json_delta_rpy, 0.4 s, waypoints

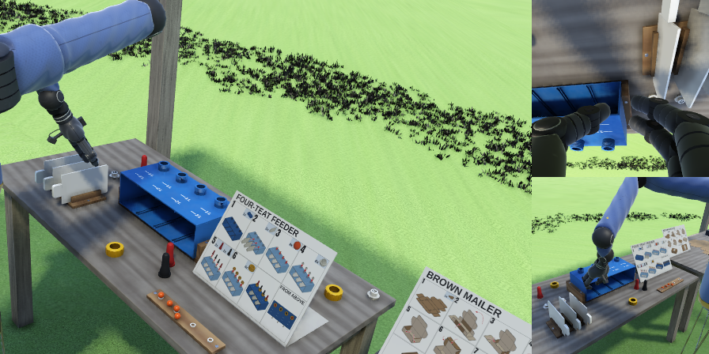R 704 81 219, 45 -22 -87, 44 90 0, 26, tips 0 -25 177, 15 23 178, -15 23 178. Base. Camera -641 -1232 1093, 82 39 -43, 48 -86 14

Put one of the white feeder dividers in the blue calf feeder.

{"arm": {"position": {"x": -0.7, "y": -0.1, "z": 0.6}, "thumb": {"thumb_x": 0.0, "thumb_y": -0.4, "thumb_z": -0.3}, "index": {"index_x": 0.0, "index_y": 0.3, "index_z": 0.1}, "middle": {"middle_x": 0.0, "middle_y": 0.3, "middle_z": 0.5}}, "base": {"forward": -59.7, "left": -12.8, "turn_left": 9.6}}
